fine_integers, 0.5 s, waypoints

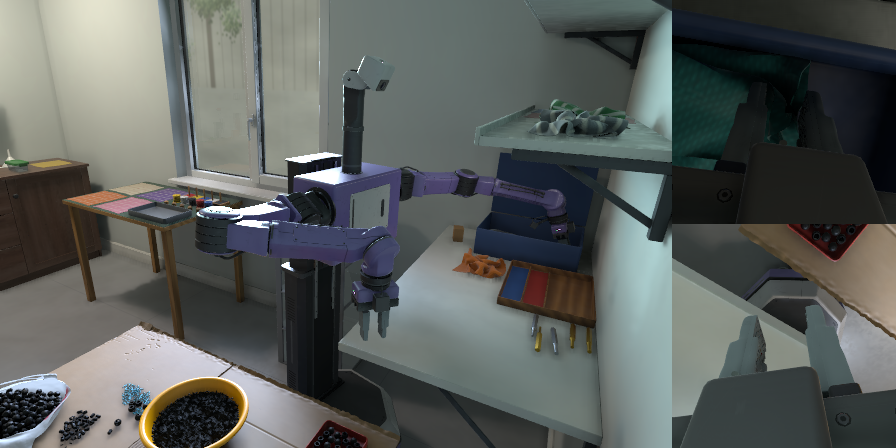R 380 -306 111, 0 0 -100, -54 -84 0, 33. L 550 711 49, 37 10 -92, 17 -98 -4, 27. Base. Camera 843 -967 651, -62 71 -33, 75 67 2
38017,-30606,11107,-30104,8870,-49,3296,55013,71054,4913,-29990,-2455,-5891,2690,0,0,0

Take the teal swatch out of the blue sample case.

37989,-30623,11115,-30099,8868,-50,3296,50455,70530,11241,-30379,-1804,-3639,4988,16,0,1
